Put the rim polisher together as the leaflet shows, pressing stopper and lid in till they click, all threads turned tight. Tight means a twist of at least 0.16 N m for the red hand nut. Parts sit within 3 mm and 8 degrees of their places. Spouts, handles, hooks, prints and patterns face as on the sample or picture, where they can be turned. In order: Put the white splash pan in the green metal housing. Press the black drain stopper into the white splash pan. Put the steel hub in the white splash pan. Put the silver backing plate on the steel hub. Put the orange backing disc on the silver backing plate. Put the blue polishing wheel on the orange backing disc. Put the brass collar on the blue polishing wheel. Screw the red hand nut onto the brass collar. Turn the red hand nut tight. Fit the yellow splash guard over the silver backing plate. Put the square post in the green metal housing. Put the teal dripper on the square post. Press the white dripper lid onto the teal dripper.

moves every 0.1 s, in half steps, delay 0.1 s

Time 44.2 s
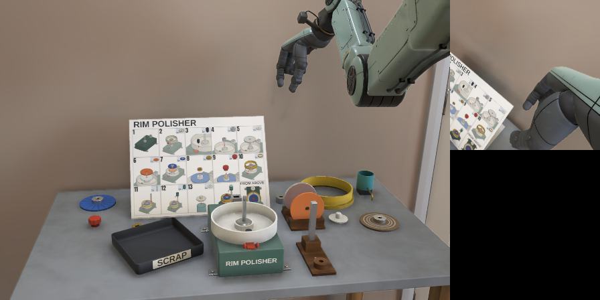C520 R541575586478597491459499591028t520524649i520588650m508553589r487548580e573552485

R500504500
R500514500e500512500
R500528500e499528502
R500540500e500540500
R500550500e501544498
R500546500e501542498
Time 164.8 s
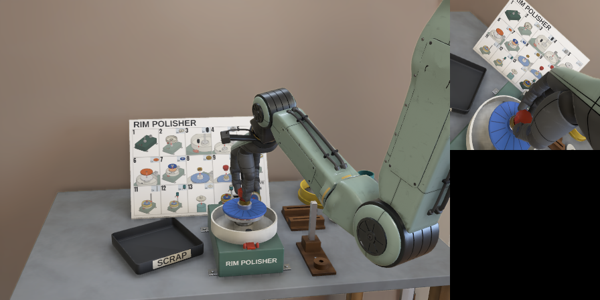C520 R511624514499600500477500597021t520537648i528577650m505577650r484572646e566595417

R499500502501536498500i499478492
R499500502500536500500
R499500502500532500500
R499500502498520499500
hold
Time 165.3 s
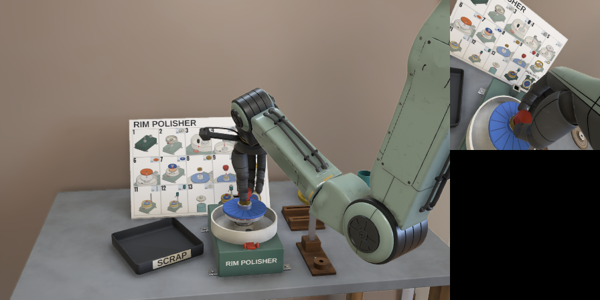C520 R511624514500600501509499600021t519537648i528577650m505577650r484572646e562594418

hold
R500500500500514500500
R499500502500530500500t504535486i499480493
R499500502500536500500t502528490i499484494m501489495
R499500502500534500500t503530489i498483494m501488495
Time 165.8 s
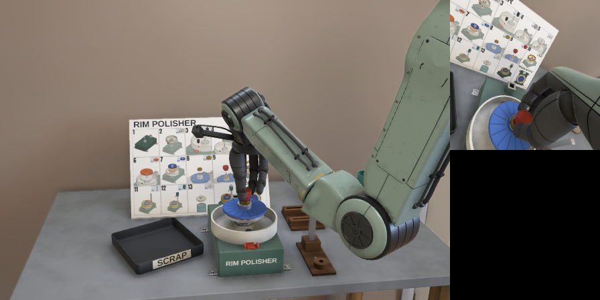C520 R511624515500600500525500597021t520537648i528577650m505577650r484572646e559594420

R499500502500526500500t504534486i498480493m501487494
R500500500498516499500t504538484i499478492m501485494
R500500500498512499500t504535486i499480493m501486495
R502500501500512500500t503531488i499482494m501487495
R500500500500512500500t503526491i498485495m501489496
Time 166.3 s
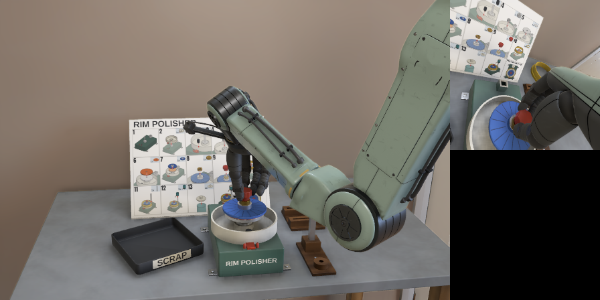C520 R510624515500600500544500590021t519537648i528577650m505577650r484572646e555592423

R500500500500514500500t503528490i499484495m501488495
R501500503500522500500t503527490
R502500501500530500500t502526491i499484495m500489495
R499500502498536499500t502528489m500488495
R499500502498534499500t502527490m501489495
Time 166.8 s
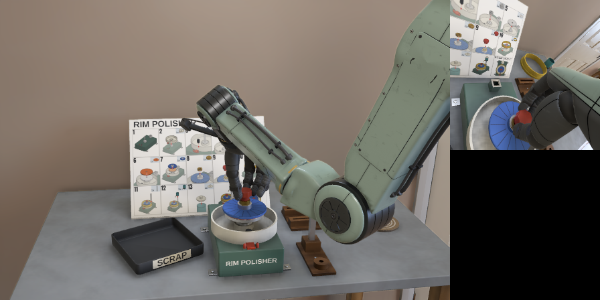C520 R510624515500600501562500578022t520537648i527578650m505577650r484572646e552590426

R500498500500520500500t502528490i499483495
Ri500484495
Rt502526491
hold
hold
hold
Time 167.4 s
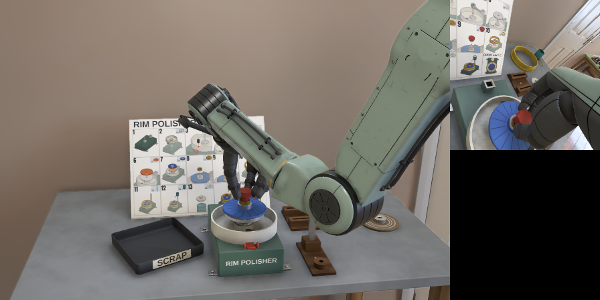C520 R510624515500600500572500570022t520537648i528577650m505577650r484572646e548588429

hold
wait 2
R500498500500510500500
R500498500500520500500
R500498500500522500500
R500498500500520500500
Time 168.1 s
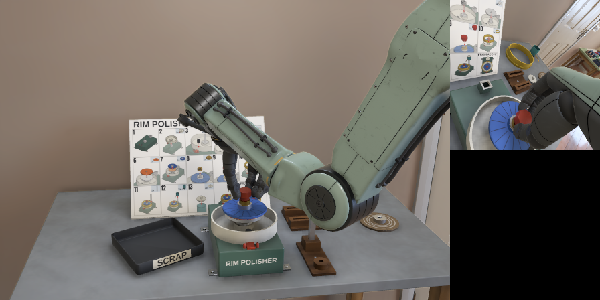C520 R510624515500600500578500563022t519536648i528577650m506577650r484572646e547587431

R500498500500512500500
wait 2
Rt502514496i499492498m500494498
Rt499500500i500499500m500499500
Rt500499500i500501500m500501500r500501500
R500498500
Rt500500499i500501500m500501500r500502500
Ri500501500m500501500r500502500
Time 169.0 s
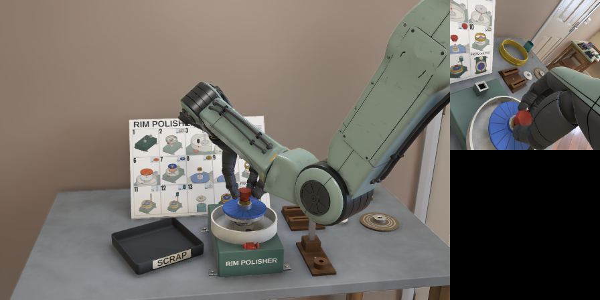C520 R510624515500600501582500557026t519534648i528579650m505579650r484573646e545586433

Rt500495500i500505500m500505500r500506500
Rt500490500i499509499m500509499r500512500
Ri499508500m500509500r500512500
Ri499504500m500504500r500509500
hold
Rt500500501
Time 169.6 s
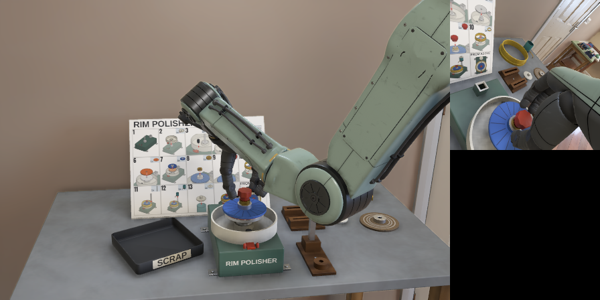C520 R510623515500600501582500557045t519525648i527588650m505589650r484587646e545586433

hold
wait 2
R500500500500464500500
R501500498500428500500
R502500496500418500500
R502498496500420500500
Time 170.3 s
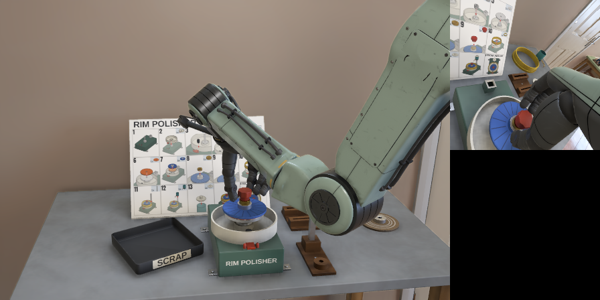C520 R510624515500600500564500576044t519525649i527588650m505588650r484588646e550589428

R501500498500422500500
R500500500501426503500
R500500500501430503500
R501498498502432501500
R503498497502434501500
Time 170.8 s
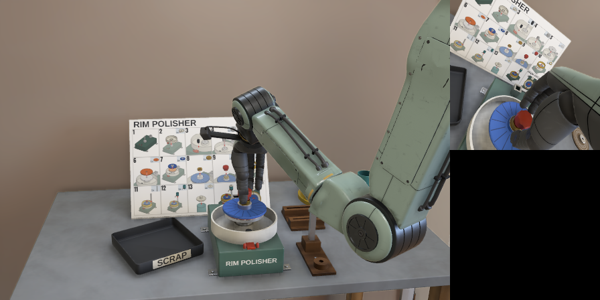C520 R510624515500600499497501600044t519525649i527588650m505588650r484588646e563594418

R503500499499434502500
R502502501499434502500
R501500503501436503500
R502500501499436502500
R503498499500434500500
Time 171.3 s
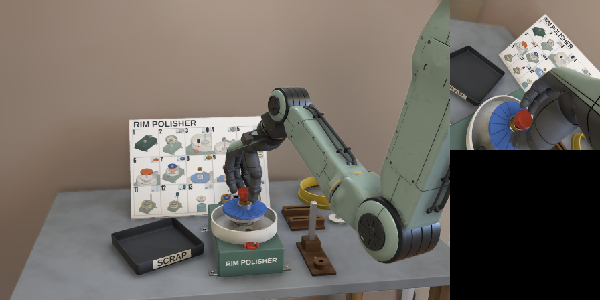C520 R511624514500600500438500579044t519525649i527588650m505588650r484588646e567595420

R502498501500430500500
R502500501499430502500
R502500501499448502500
R502500501498476499500
hold
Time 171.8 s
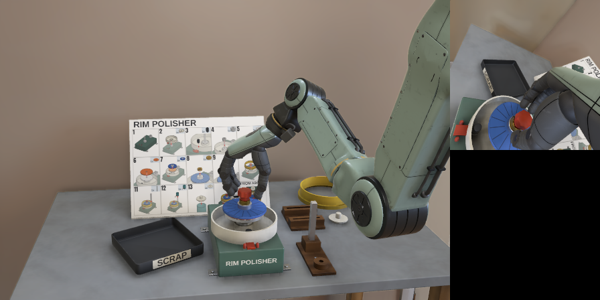C520 R511624514499600501404499529044t519525649i527588650m505588650r484588646e567592431

hold
hold
hold
hold
R500502500
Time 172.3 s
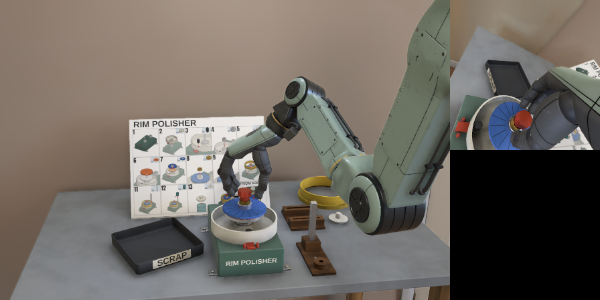C520 R511623514500600500404500527044t519525649i527588650m505588650r484588646e566591432

hold
hold
Rt501502500r500499500
Rt501505500i500496500m500496500r500496500
Rt500506500i500495500m500495500r500495500
Rt500506500i500495500m500495500r500495500
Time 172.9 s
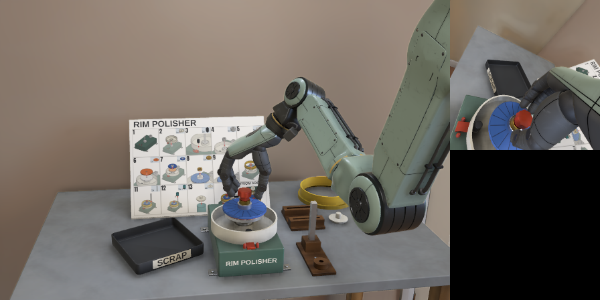C520 R511624514500600500404500527042t519526649i527587650m505587650r484587646e566591432

Rt500505500i500495500m500495500r500495500
Rt500505500i500495500m500495500r500495500
Rt500505500i500495500m500495500r500495500
Rt500505500i500495500m500495500r500495500
Rt500502499i500498499m500499499r500495500
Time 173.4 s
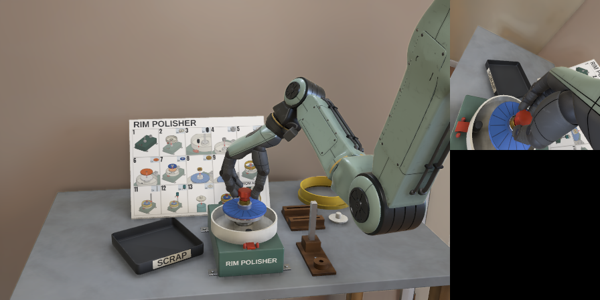C520 R511624514500600500404500527026t520534649i527579650m505579650r484579646e566591432

R500500500t501517495i500490497m500496498
Rt503532488i499482494m500492496
Rt505540483i499477492m501488496
hold
Ri499476491m501487495r500499500
Rt504538483
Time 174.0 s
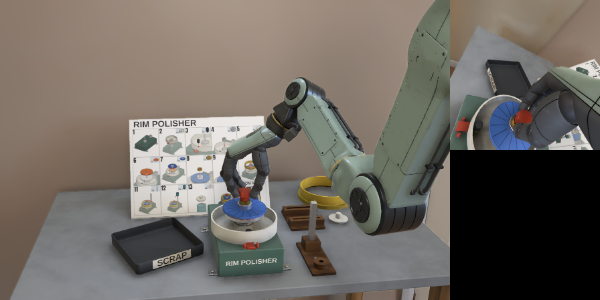C520 R512624514500600500404500527022t520537648i527578650m505578650r484574646e566591432

hold
hold
R497498501500516500500
R497498501500532500500
R497498501502536501500
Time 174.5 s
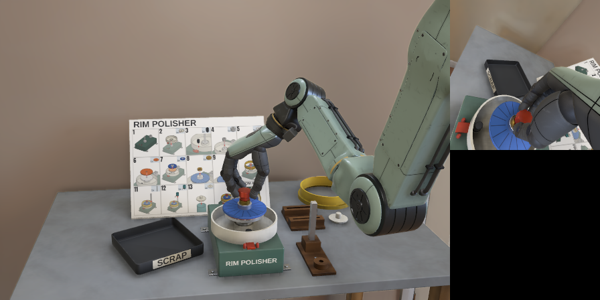C520 R512624514500600500405500531021t520537648i526578650m505578649r484573646e567592431

R497498501502536501500
R497498501500538500500
R497498501500538500500
R497498501500536500500
R497498501501536498500
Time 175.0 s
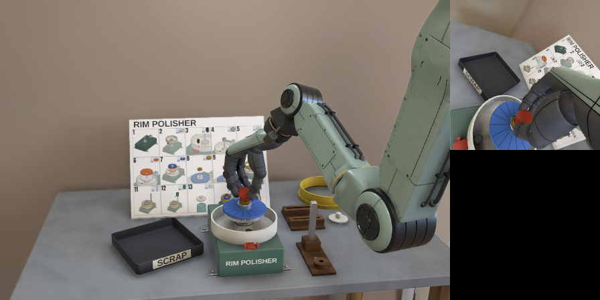C520 R511624514499600500422500562021t520538648i526578650m505578650r484573646e567594423

R497498501501536498500
R499498502502534501500
R499498502502520501500
R499498502500506500500
hold
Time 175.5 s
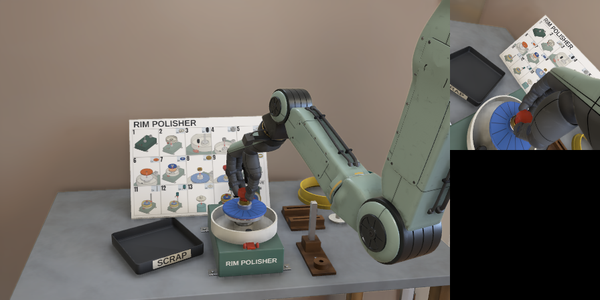C520 R511624514499600500443499582021t519538648i526578650m505578650r484573646e567595418

hold
R499498502500516500500
R499498502500532500500
R499498502501536498500
R498498504501536498500
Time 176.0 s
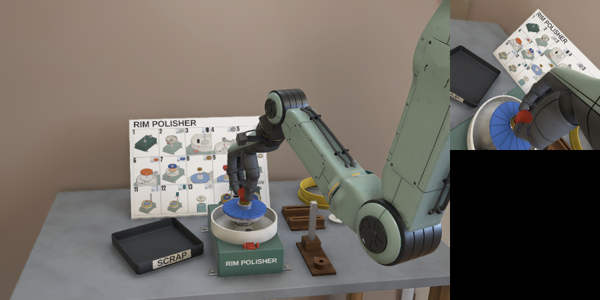C520 R511624514499600500454500589021t519538648i526578650m505578650r484573646e567595417

R498498504500536500500
R501498503500536500500
R501498503500538500500
R501498503500538500500
R501498503500536500500
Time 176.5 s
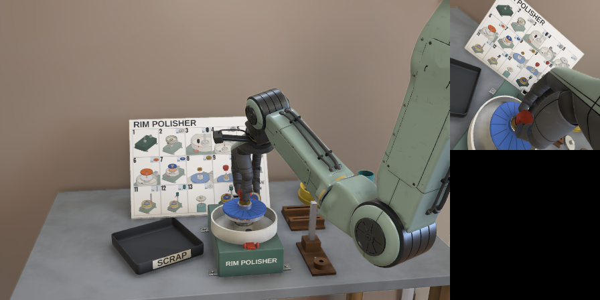C520 R510624514499600500487500599022t516537648i527577650m505579650r484573646e564595417

R503498503499534497500t511538483i500479492m500485494
R506498502499522497500
Rt516538484i499480493
hold
hold
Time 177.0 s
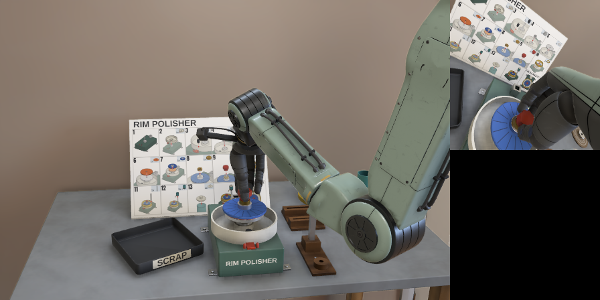C520 R510624514500600501509499600021t512538647i529575649m504579650r484573646e561594419

R502500501500500500500t517539483
hold
hold
hold
R500500500500500500500t518539483i498480492
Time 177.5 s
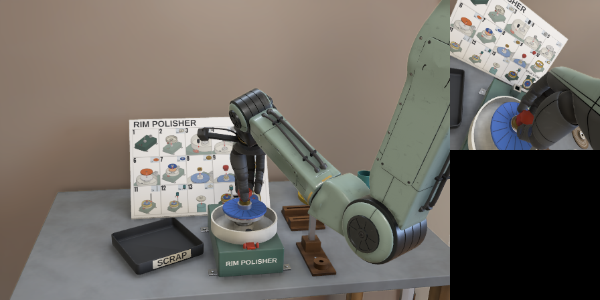C520 R510624514499600501508499600021t513537648i529575649m504579650r484573646e562594418

hold
Rt519539483
hold
Rt514529490i498486495m501489496
Rt504509498i499496499m500497499
Rt500499500i500501500m500501500
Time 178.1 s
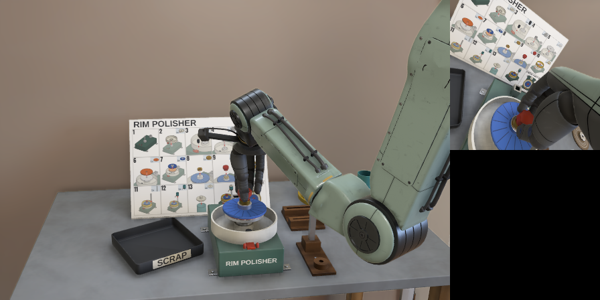C520 R510624514499600501507499600021t513537648i528575649m504579650r484573646e562594418

Rr500501500
Rt501500500i500501500m500501500r500502500
Rt501500500i500501500
Rt501498500i500504500m500503500r500504500
Rt504491500i499508500m500507500r500509500
Rt506487500i499513500m501511500r500512500
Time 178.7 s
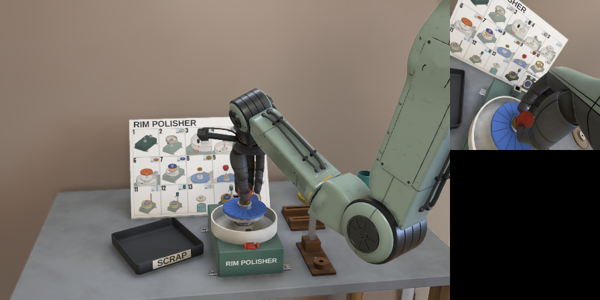C520 R510624514499600501508499600027t512534648i529578650m504582650r484575646e562594418

Rt505491500i499509500m501507500r500511500
Rt503497500i499503500m501502500r500506500
Rm500498500
Rt501501501m500497500
hold
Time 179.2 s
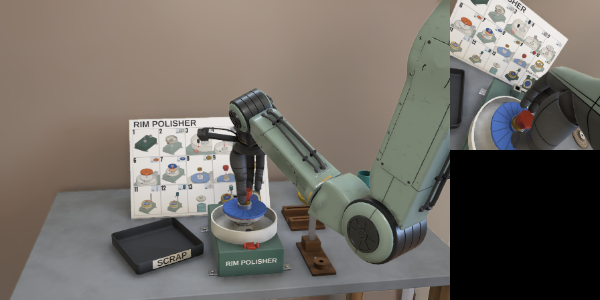C520 R510624514499600501508499600046t518524648i527588650m505590650r484588646e562594418

hold
Rm500499500
hold
R502500501
R506498502498502499500
R510496502496504498500
R507496503496504498500
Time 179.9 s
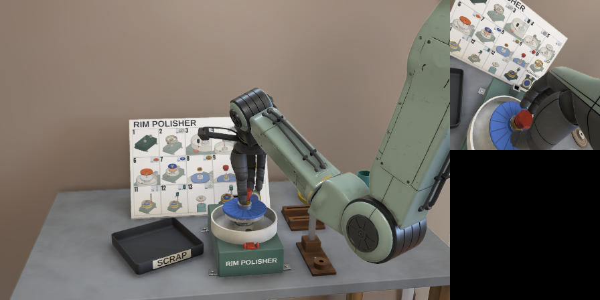C520 R511624515500600500509500600044t519525649i527588650m505588650r484588646e562594419

R502498501
hold
hold
Rt501503500i500499500m500498500r500498500
Rt501506500i500496500m500495500r500495500
Rm500495500r500495500
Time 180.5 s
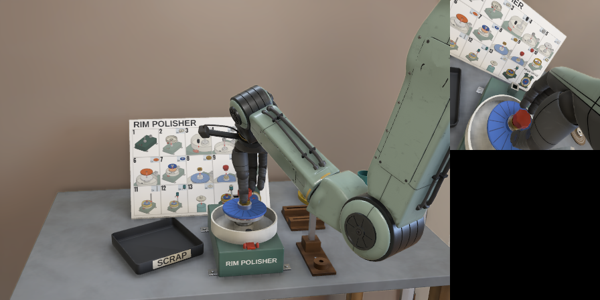C520 R511623515500600499510501599042t519526649i527587650m505587650r484587646e561594420

Rt500505500i500496500m500495500r500495500
Rt500505500i500496500m500495500r500495500
Rt500505500i500496500m500495500r500495500
Rt500505500i500496500m500495500r500495500
Rt500502500i500496500m500495500r500495500
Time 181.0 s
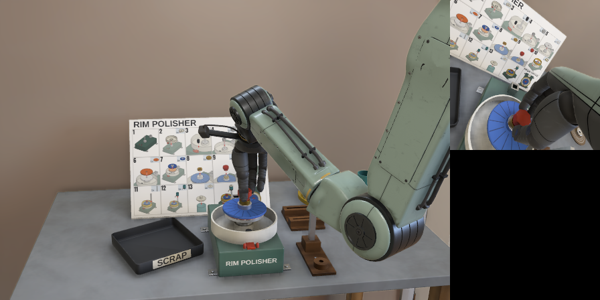C520 R511623515500600499510501599027t520533649i527581650m505578650r484579646e561594420

Rt500500499i500501500m500495500r500495500
Rt500502499i500499500m500499500r500496500
Rt501519495i500491498m500496498
Rt503533489i500483495m501492496
Rt503531489
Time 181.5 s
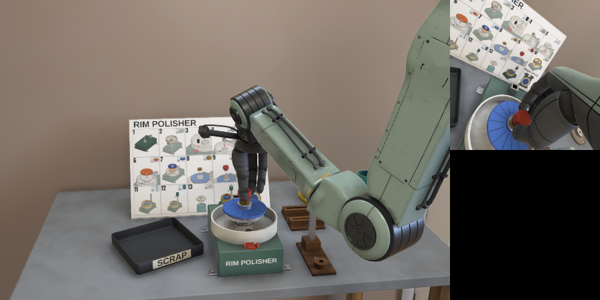C520 R511623515500600499510501599023t520535649i527579650m505575650r484573646e561594420

Ri499483495m501491497r500499500
Rt503531488i499482494m500490496
Rt503535486i499480493m500489495
Rt504538484i499477492m501488495
R501500503500502500500t504539483
R501500503500514500500
R501500503501524498500
R501500503501528498500
